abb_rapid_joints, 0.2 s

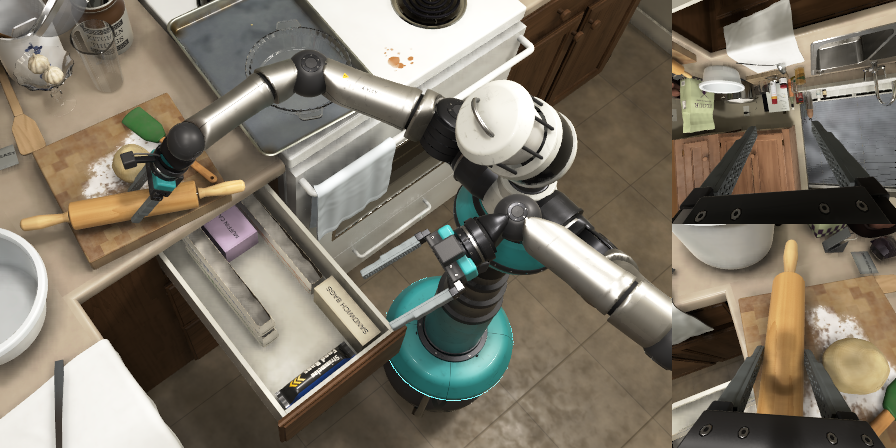R joints 109 62 -116 67 82 -57 -146, 557 -504 267, 50 -26 -83, -44 -90 1, 57. L joints 151 41 -99 129 -105 72 -95, 397 40 574, 92 -20 -33, 21 98 1, 80. Torso joints 208. Camera 744 295 1585, -32 -34 -88, -78 63 4
T_ROB_R: MoveAbsJ [109.3,62.4,-115.6,66.6,82.3,-56.5,-146.2], vmax, fine, tool0;
T_ROB_R: g_MoveTo 56.5;
T_ROB_L: MoveAbsJ [151.3,41.3,-99.0,129.4,-105.1,71.6,-95.0], vmax, fine, tool0;
T_ROB_L: g_MoveTo 80.0;
Set_torso [208.3];

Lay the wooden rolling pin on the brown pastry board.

T_ROB_R: MoveAbsJ [109.2,62.2,-115.6,66.2,82.7,-56.7,-146.5], vmax, fine, tool0;
T_ROB_R: g_MoveTo 71.5;
